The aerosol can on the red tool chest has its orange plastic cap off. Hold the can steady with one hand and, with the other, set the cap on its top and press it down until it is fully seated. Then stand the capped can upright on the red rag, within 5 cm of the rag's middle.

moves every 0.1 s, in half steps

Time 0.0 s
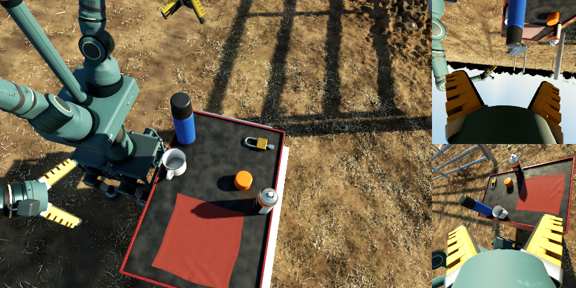C562 R424642293572561534512537408087e346603348 L475637436481544412597495476087e401605493

hold
R514510500500500498500 L512508488500498500500
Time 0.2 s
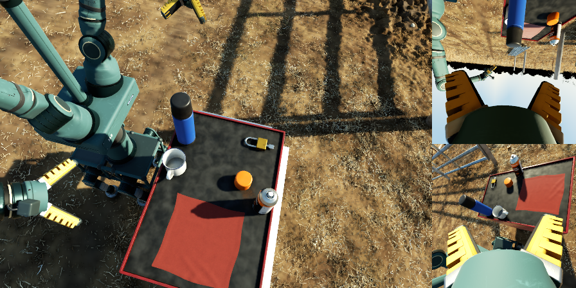C562 R424642293572561534512537408087e346603348 L475637436481544412597495476087e401605493

R536524502498498494500 L530522468500496500500
R560540502496496490500 L548534446502494502500
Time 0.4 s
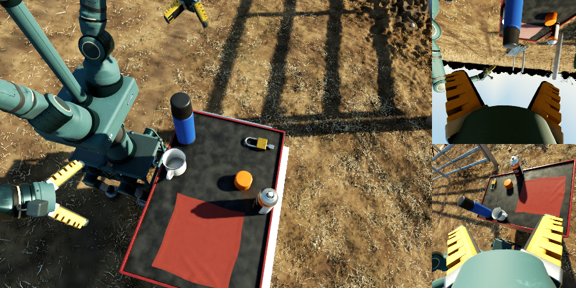C562 R428645293573559534514536408087e347604347 L479640432482544412597495478087e404606492

R576548502496496488500 L560542434502492502500
R582552504496496486500 L566546428502490502500
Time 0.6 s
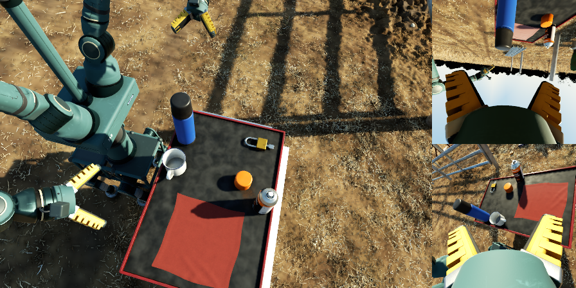C562 R437650293575556534517534407087e350605344 L485645425484544412598496481087e410607490

R580554504496496486500 L566546428502488500500
R582554504496496484500 L566546428502490500500
